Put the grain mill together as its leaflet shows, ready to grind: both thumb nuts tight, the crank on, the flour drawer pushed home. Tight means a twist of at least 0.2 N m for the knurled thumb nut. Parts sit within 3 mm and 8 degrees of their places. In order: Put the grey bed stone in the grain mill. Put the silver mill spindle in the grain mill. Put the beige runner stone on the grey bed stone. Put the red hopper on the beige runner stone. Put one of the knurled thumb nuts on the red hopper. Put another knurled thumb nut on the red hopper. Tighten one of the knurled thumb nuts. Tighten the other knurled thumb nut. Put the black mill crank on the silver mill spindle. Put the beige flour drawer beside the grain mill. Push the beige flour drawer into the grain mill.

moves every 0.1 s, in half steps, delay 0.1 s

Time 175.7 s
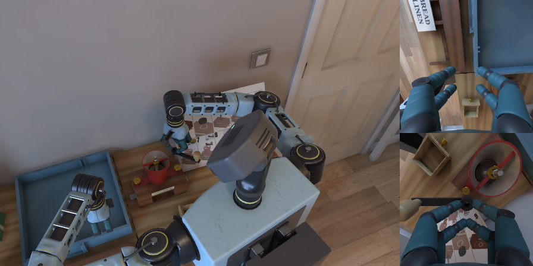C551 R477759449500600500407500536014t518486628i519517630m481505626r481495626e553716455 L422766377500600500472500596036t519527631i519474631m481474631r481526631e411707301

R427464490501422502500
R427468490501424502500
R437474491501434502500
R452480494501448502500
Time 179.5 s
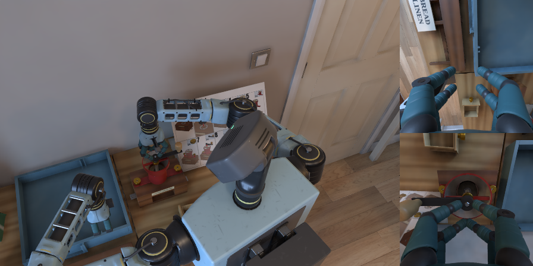C551 R458763444502600499407501463014t518486629i519517630m481505626r481495626e534715446 L422766377500600500472500596036t519527631i519474631m481474631r481526631e411707301

hold
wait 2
R504504500t500520491i500466480m500477485r500522485
Rt500507498i500487496m500492496r500508496
Rt500499500i500501500m500501500r500499500
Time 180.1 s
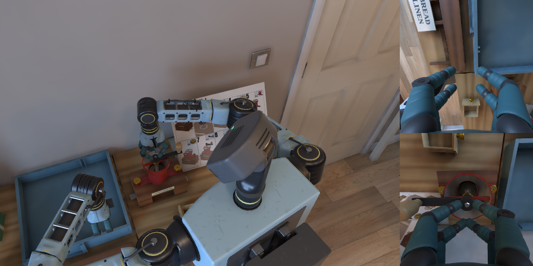C551 R458764444502600499407501465014t518486628i519517630m481505626r481495626e534715446 L422766376500600500472500596036t519527631i519474631m481474631r481526631e411707301

Rt500497500i500503500m500503500r500497500
Rt500495500i500504500m500504500r500495500
Rt500490502i500506500m500512503r500488503
Rt500488503i500506500m500514503r500486504
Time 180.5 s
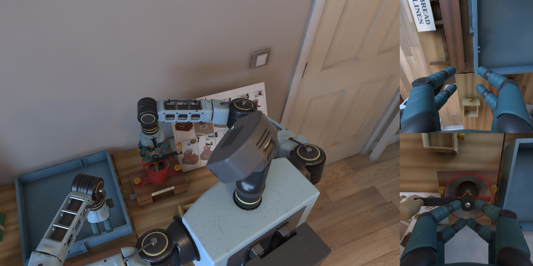C551 R458764444502600499407501465020t518484628i519520631m481508627r481492626e534715446 L422766377500600500472500596036t519527631i519474631m481474631r481526631e411707301

Rt500486503i500503500m500513503r500487503
Rt500487503m500509502r500491502
Rt500489502
Rr500497501
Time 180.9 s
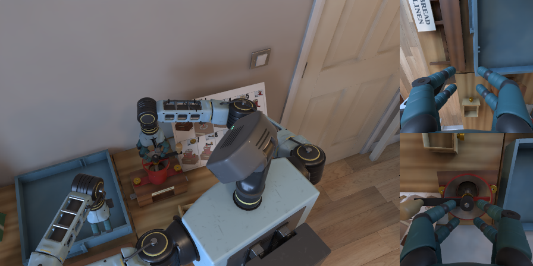C551 R458764444502600499407502465035t518473630i519525631m481522630r481478630e534715446 L422766376500600500472500596036t519527631i519474631m481474631r481526631e411707301

hold
Rt501496501
Rt501497501
Rt501498501
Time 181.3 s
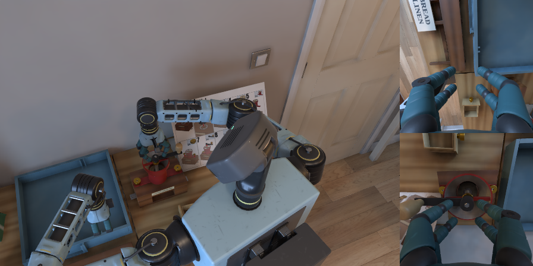C551 R458764444502600499407502465040t519469631i519525631m481524631r481475631e534715446 L422766376500600500472500596036t519527631i519474631m481474631r481526631e411707301

Rt500499501
Rt500500501
R503500498t500501501i500502500m500503500r500498500
R502486499e501486502
R502466499t500492500i500510500m500511500r500489500
R503438498t500480499i500521500m500522500r500478500
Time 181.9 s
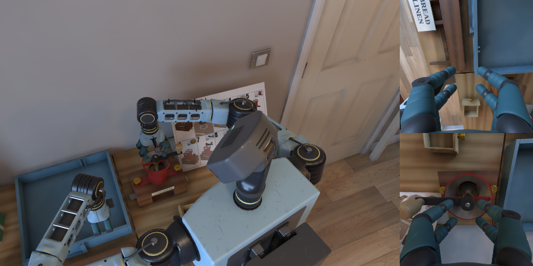C551 R458763444502600499407502464040t519470632i519526631m481526631r481474631e534714446 L422766377500600500472500596036t519527631i519474631m481474631r481526631e411707301

R512424488501508502500t500471499i500532500m500532500r500468500
R532428467504528502500t500477499i500528500m500527500r500473500
R552448446507548503500e533472524
R570482426508564502500i500508499e542482528
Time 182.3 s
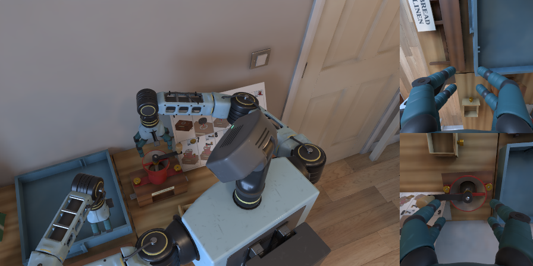C551 R460751442501600500405501470094t519443632i519553632m481553632r481447632e535709447 L422766377500600500472500596036t519527631i519474631m481474631r481526631e411707301

R580512415507570500500 Le499500503
R584538410506574499500e535504519
R581554412507576496500e523508512
R578570416507578496500e512522505
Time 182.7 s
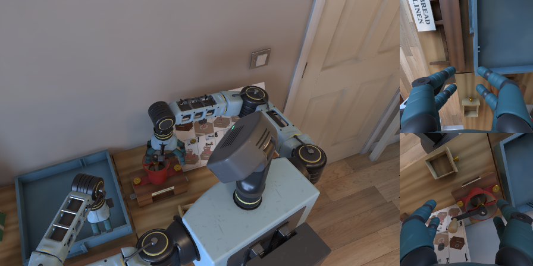C551 R472751428500600506401500511105t519439631i519561631m481560631r481440631e543707452 L422766377500600500472500596036t519527631i519474631m481474631r481526631e411707301

R571580420506578494500e501536497
R566592428506576494500e496546493
R558602437506576494500
R548610448506576494500
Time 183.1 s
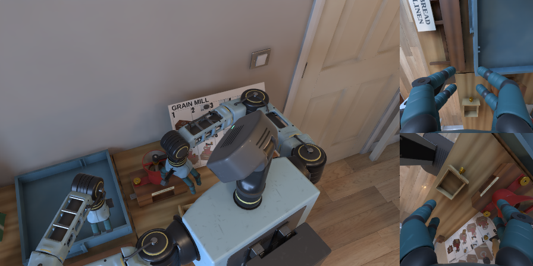C551 R485765414507599509417500556106t519439631i519561631m481560631r481440631e544712452 L422766376500600500472500596036t519527631i519474631m481474631r481526631e411707301

R538612459505572492500
R529604471503564493500
R521590481504554495500
R513572487502544496500
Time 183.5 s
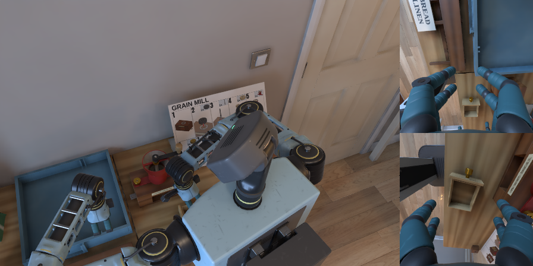C551 R492785406515599508450501587106t519439631i519561631m481560631r481440631e543724449 L422766377500600500472500596036t519527631i519474631m481474631r481526631e411707301

R509552492502530499500
R507528496500516500500
R506510499500506500500
hold
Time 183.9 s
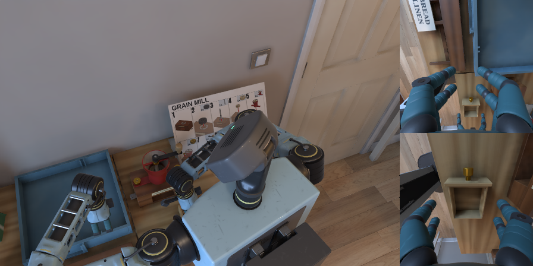C551 R494796404519598506470500595106t519439631i519561631m481560631r481440631e543730447 L422766377500600500472500596036t519527631i519474631m481474631r481526631e411707301

hold
hold
R502500499
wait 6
R500498500
hold
hold
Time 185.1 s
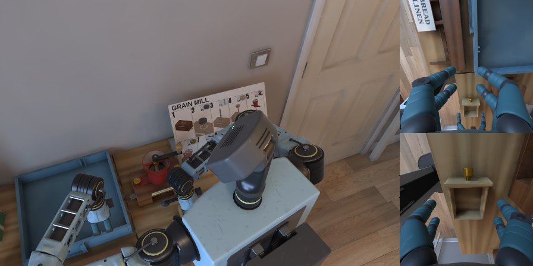C551 R494796404519598506470500596106t519439631i519561631m481560631r481440631e543730447 L422766377500600500472500596036t519527631i519474631m481474631r481526631e411707301

hold
R503516501
R501532502501500502500t500501500i500498500m500499500r500501500
R501552502t500506501i500490502m500490502r500509502e498514492
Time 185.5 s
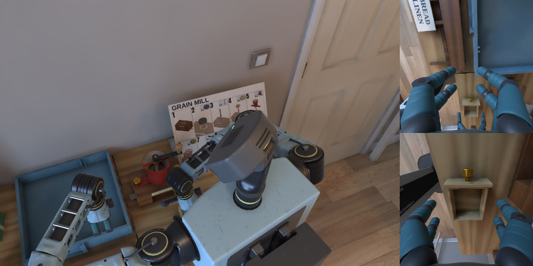C551 R493797404519598506470500596106t519439631i519561631m481560631r481440631e543731447 L422766377500600500472500596036t519527631i519474631m481474631r481526631e411707301

R501562502t500501500i500498500m500499500r500501500
R503560501t500508501i500487502m500488502r500512502
R503550501t500499499i500503499m500503499r500498499
R504530500r500497499
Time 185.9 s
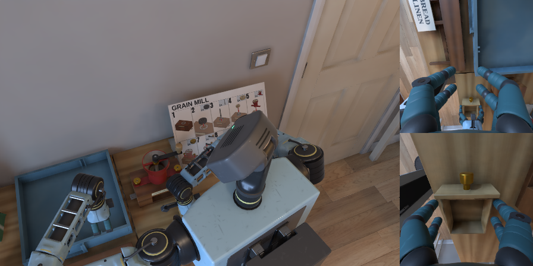C551 R493808405519598506471500596092t519445632i519553632m481553633r481446633e543734445 L422766377500600500472500596036t519527631i519474631m481474631r481526631e411707301

hold
hold
R502500499t500507501i500494500m500495500r500504500
Rt500513501i500488500m500489500r500511500
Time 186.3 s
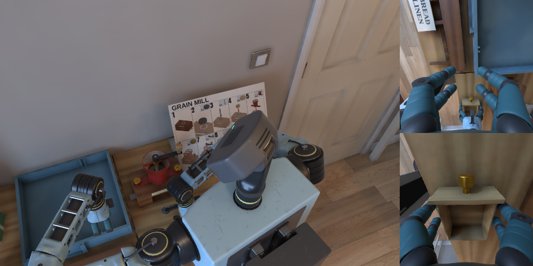C551 R493811405518598506470500595100t519442631i519558631m481558631r481442631e543736444 L422766377500600500472500596036t519527631i519474631m481474631r481526631e411707301

Rt500512500i500488500m500489500
Rt500509500i500490500m500489500r500510500
Rt500505500i500490501m500491501r500507501
Rt500520500i500468499m500469499r500528499
Rt500533497i500449491m500450492r500548492
Rt500537495i500445487m500446488r500553488
hold
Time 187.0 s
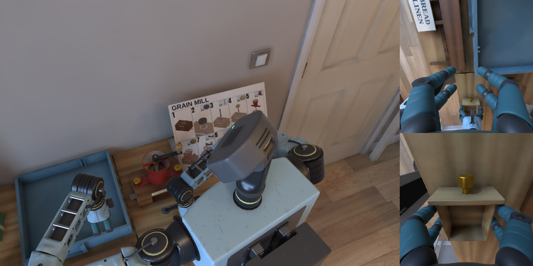C551 R493811405518598506470500596082t519451631i519549631m481549632r481451632e543736444 L422766377500600500472500596036t519527631i519474631m481474631r481526631e411707301

hold
R502486499500496500500
R496474498500490500500
R488470495500470500500
R479476492500446500500
R472480489500430500500
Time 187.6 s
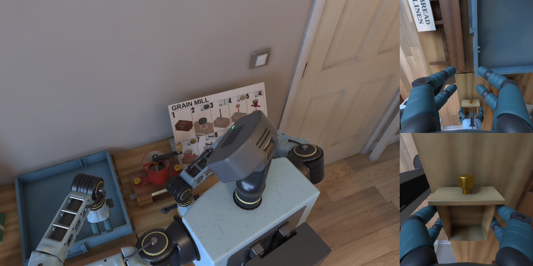C551 R492808404518598507464500593082t519451631i519549631m481549632r481451632e542734444 L422766377500600500472500596036t519527631i519474631m481474631r481526631e411707301

R470482488500424500500e463472489
R471480490500422500500e467468492
R471482490500422500500e469470491
R471484490500422500500e473474490
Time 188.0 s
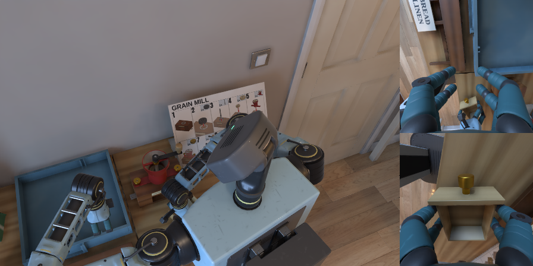C551 R486804403513598514426500567082t519451631i519549631m481549632r481451632e536730442 L422766376500600500472500596036t519527631i519474631m481474631r481526631e411707301

R469488491500422500500e475476489
R471496490500422500500e477480488
R471506490500424500500e482486490
R473516490498424501500e485490490
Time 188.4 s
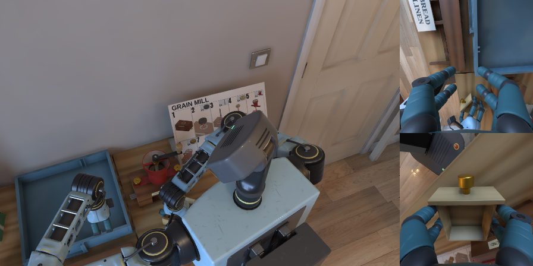C551 R480803401505598519403500524082t519451631i519549631m481549632r481451632e531725441 L422766377500600500472500596036t519527631i519474631m481474631r481526631e411707301

R480522493498426501500
R485520495499434503500
R491516496501448502500
R496510498501468502500
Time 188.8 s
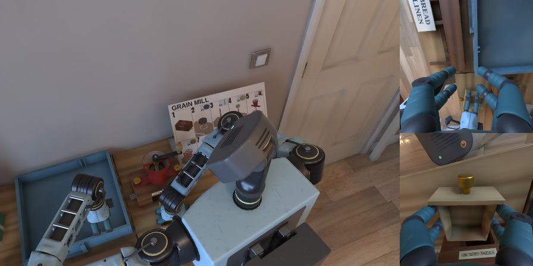C551 R475806400496598518402500479082t519451631i519549631m481549632r481451632e529724439 L422766377500600500472500596036t519527631i519474631m481474631r481526631e411707301

hold
hold
hold
hold
hold
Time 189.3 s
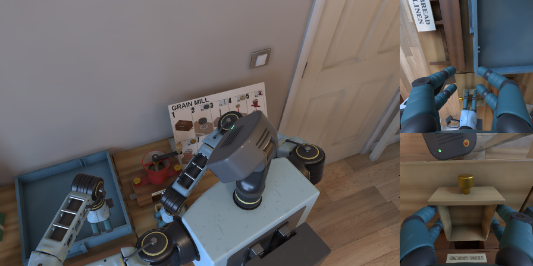C551 R474808400493598518406500465082t519451631i519549631m481549632r481451632e529724439 L422766377500600500472500596036t519527631i519474631m481474631r481526631e411707301

R502498499
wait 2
R498494513493500497500
R493492527487500494500
R489490537482500492500
R490490538483500494500
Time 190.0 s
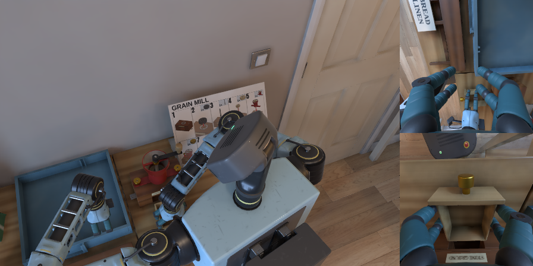C551 R474807402495599515406500465082t519451631i519549631m481549632r481451632e530724440 L422766376500600500472500596036t519527631i519474631m481474631r481526631e411707301

R491492531486500497500
R494494525
R496494516
R499494510
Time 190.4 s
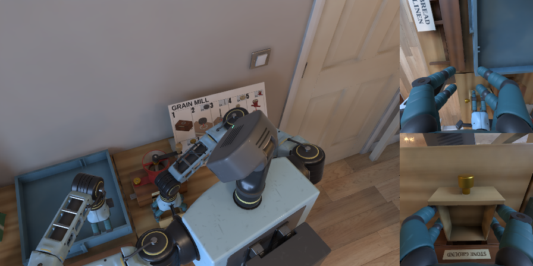C551 R472806407498600506406500465082t519451631i519549631m481549632r481451632e533724443 L422766377500600500472500596036t519527631i519474631m481474631r481526631e411707301

R497492511503500501500
R497490514504500502500
R496494516507502503500
R493498520510502506500
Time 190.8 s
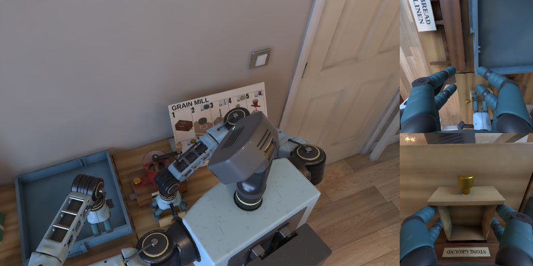C551 R472805408498600505407500464082t519451631i519549631m481549632r481451632e533723443 L422766376500600500472500596036t519527631i519474631m481474631r481526631e411707301

R492504526513504506500
R490506529516504507500
R488504530
R488502523
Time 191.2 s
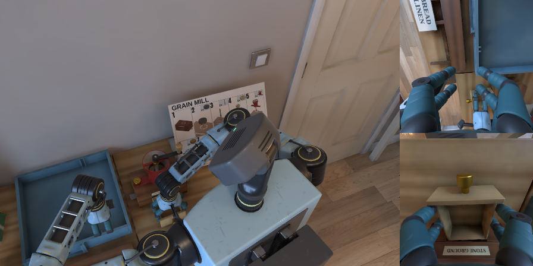C551 R472806409496599511407501463082t519450631i519548631m481549632r481451632e533723443 L423766376500600500472500596036t519527631i519474631m481474631r481526631e411707301

R489502521505506504500
hold
R490500522
hold
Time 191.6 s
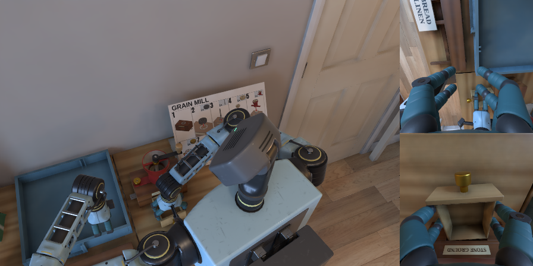C551 R471807409495599513407500463082t520449630i519548631m481550632r481451632e532723443 L423766376500600500472500596036t519527631i519474631m481474631r481526631e411707301

R494500510e495492499
R500502500505506504500
R505502488507506503500
R511502475
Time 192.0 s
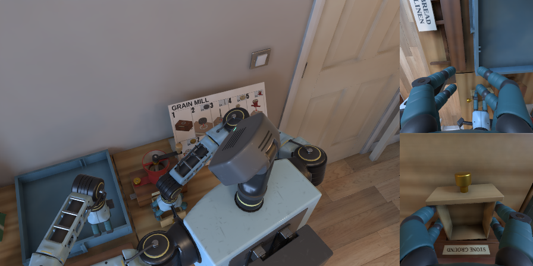C551 R471807409494599514407500463082t519450630i519548631m481550631r481451632e532722443 L423766376500600500472500596036t519527631i519474631m481474631r481526631e411707301

R516502465504504502500
R519500458504502502500
R519500458504500502500
R516500465504500502500
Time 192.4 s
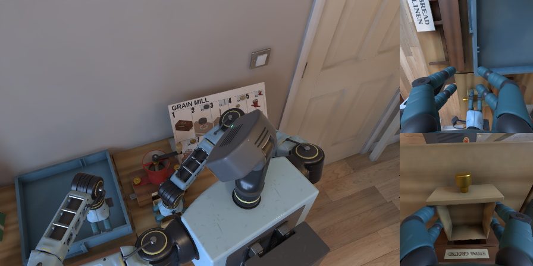C551 R473807405493598517406499465082t519450630i519548631m481550631r481451632e530723441 L422766377500600500472500596036t519527631i519474631m481474631r481526631e411707301

R510500478503500501500
R506500490
hold
hold
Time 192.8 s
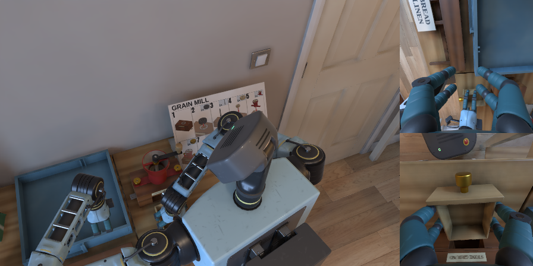C551 R474808400492598519406500465082t519450630i519548631m481550631r481451632e529724439 L422766377500600500472500596036t519527631i519474631m481474631r481526631e411707301

hold
hold
hold
hold
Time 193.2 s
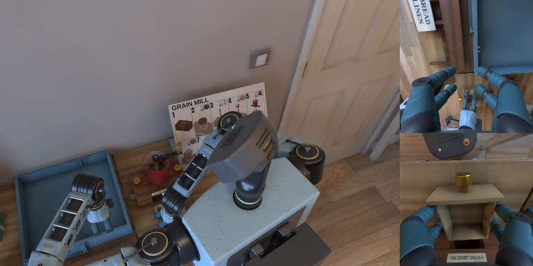C551 R475808400492598519406500465082t519450630i519548631m481550631r481451632e529724439 L422766376500600500472500596036t519527631i519474631m481474631r481526631e411707301

R498494515492502498500
R491490528486506497500
R487488540482508497500
R487488540482506497500
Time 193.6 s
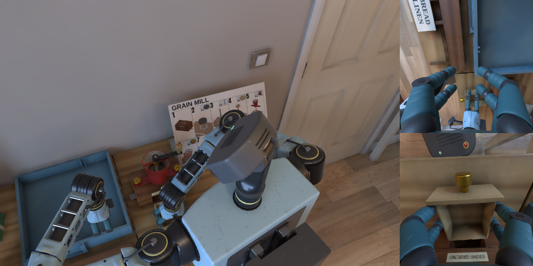C551 R473807403494599514406499467082t519450630i519548631m481550631r481451632e530724441 L422766376500600500472500596036t519527631i519474631m481474631r481526631e411707301

R490492534487504498500
R492494526
R496496516
R497494511
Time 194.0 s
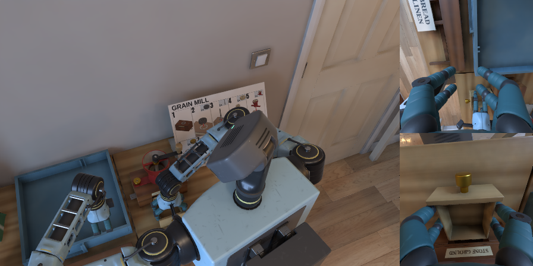C551 R471806409496600507405498469082t519450630i519548631m481550631r481451632e534724444 L422766377500600500472500596036t519527631i519474631m481474631r481526631e411707301

R500492507
R500490507503500501500
R500494507505500501500
R499500510507500503500
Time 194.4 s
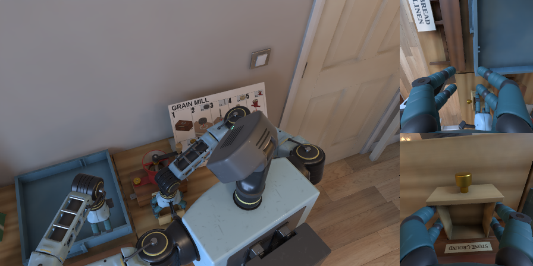C551 R471805410496600507405498469082t519450630i519548631m481550632r481451632e534723444 L422766376500600500472500596036t519527631i519474631m481474631r481526631e411707301

R498504513510500506500e493494497
R497506514513500506500e490492494
R498504508
R500502504507500503500
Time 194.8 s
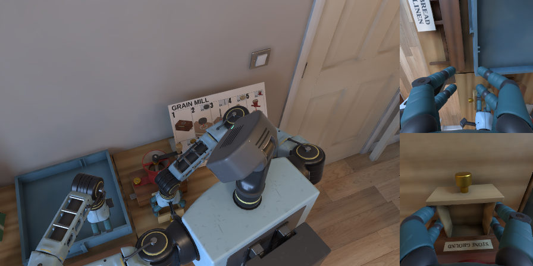C551 R470806413494599513405498469082t519450630i519548631m481550632r481451632e533722444 L422766377500600500472500596036t519527631i519474631m481474631r481526631e411707301

R503498501
hold
hold
R500502507507500503500
R497506518509500504500
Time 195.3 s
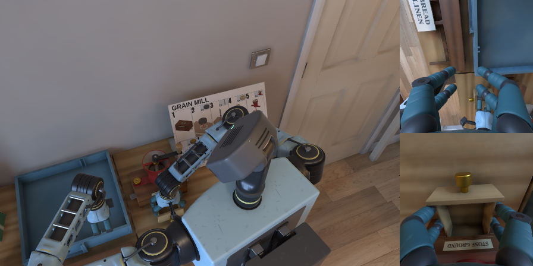C551 R470806413493599515405498469082t519450630i519548631m481550632r481451632e533722443 L422766377500600500472500596036t519527631i519474631m481474631r481526631e411707301

R492506526509500504500
R491504528t500529498i500458493m500458494r500541494
R493500520t500510501i500485501m500485501r500514501
R499498510t500499500i500501500m500501500r500499500
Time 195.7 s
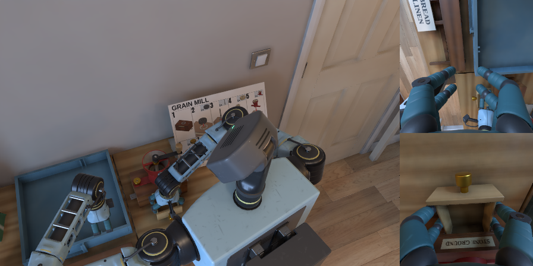C551 R468808417491598520405498469082t519450630i519548631m481550631r481451632e532722443 L422766377500600500472500596036t519527631i519474631m481474631r481526631e411707301

Rt500497500i500503500m500503500r500497500
Rt500495500i500504500m500504500r500495500
Rt500493500i500507500m500507500r500492500
Rt499496501r500494500
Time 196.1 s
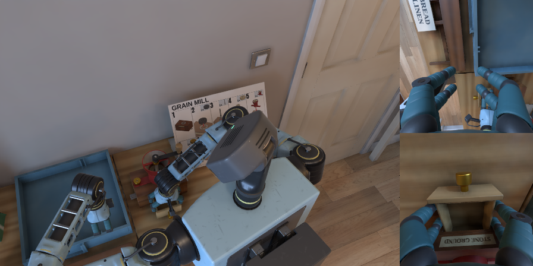C551 R468808418491598520405498469089t519446630i519551631m481553631r481448632e533722443 L422766377500600500472500596036t519527631i519474631m481474631r481526631e411707301

R503500501m500504500r500497500
R503498501
R503484501t500501500
R503466498t500505500i500495500m500495500r500504500
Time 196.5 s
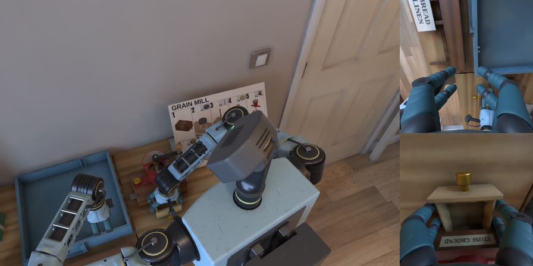C551 R468808418491598520405498469099t518442631i519557632m481559631r481442632e533722443 L422766377500600500472500596036t519527631i519474631m481474631r481526631e411707301

R506448487t500511500i500489500m500489500r500510500
R513442471499498498500t500511500m500489500
R525458443498496497500t500511499i500490499m500490499r500510499e489476497
R535480418498494497500t500504500i500491500m500490500r500510500
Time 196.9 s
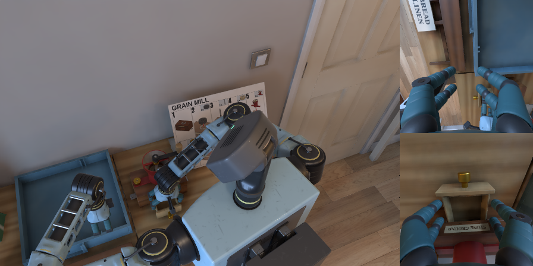C551 R468800416491598520405498468082t518451631i519549632m481551632r481450632e533718445 L422766377500600500472500596036t519527631i519474631m481474631r481526631e411707301

R538506412498494497500t500505500i500496500m500496500r500503500
R533526422498496497500i500496500m500495500r500504500
R521548453498498497500t500504500i500495500m500495500r500505500
R509560483t500513499i500480498m500480498r500520498
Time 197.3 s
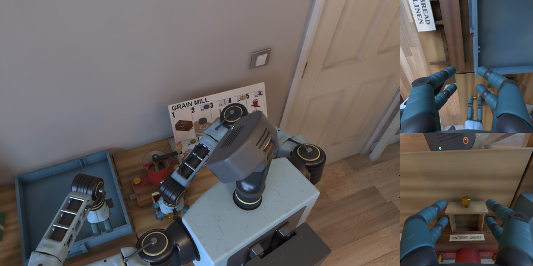C551 R474799402492598518406499465068t518458631i519542631m481543631r481456632e530719442 L422766376500600500472500596036t519527631i519474631m481474631r481526631e411707301

R497548518t500504500i500495500m500495500r500504500
R487528540t500498500i500504500m500503500r500497500
R482510552
R481502558m500507500
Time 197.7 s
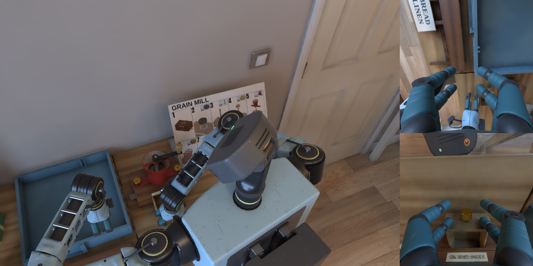C551 R474808403494598518406500465054t518464631i519534631m481534631r481465631e529723440 L422766377500600500472500596036t519527631i519474631m481474631r481526631e411707301

R483498554t500498500
R484498547e504490507
R489498537
R491498531
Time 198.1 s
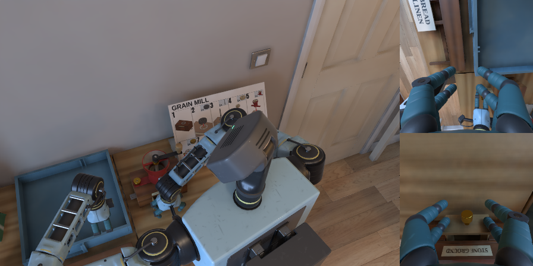C551 R470808412494598517406500465064t518460631i519540631m481541631r481460631e531723442 L422766377500600500472500596036t519527631i519474631m481474631r481526631e411707301

R492498526m500499500
R493498523m500499500
R498498515m500499500
Rm500501500
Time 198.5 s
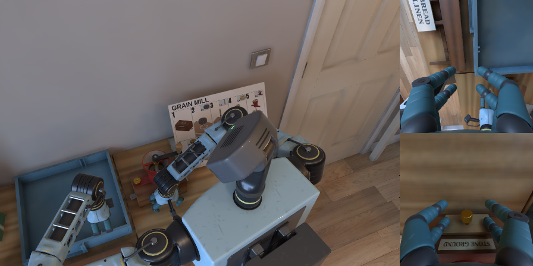C551 R468808417494598517406500465064t518460631i519540631m481540631r481460631e532722443 L422766377500600500472500596036t519527631i519474631m481474631r481526631e411707301

hold
hold
R505492492r500500499
R512484477
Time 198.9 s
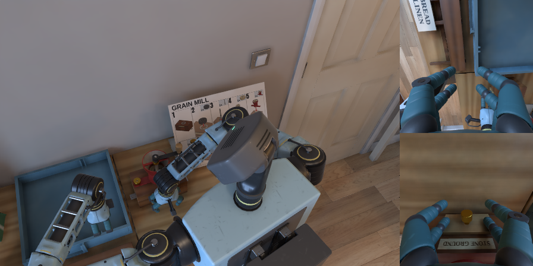C551 R468808418494598517407500464064t518460631i519540631m481541631r481459631e532722443 L422766376500600500472500596036t519527631i519474631m481474631r481526631e411707301

R525472460
R540462450m500499500
R565450461
R588440483e542456540
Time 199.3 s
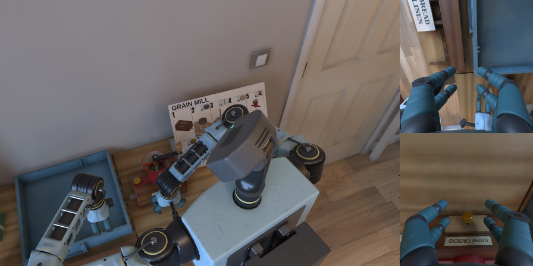C551 R471804412493598518406500465065t518460631i519540631m481541631r481460631e533720444 L422766377500600500472500596036t519527631i519474631m481474631r481526631e411707301

R607432499r500500501
R616430508
R612434508
R599440506
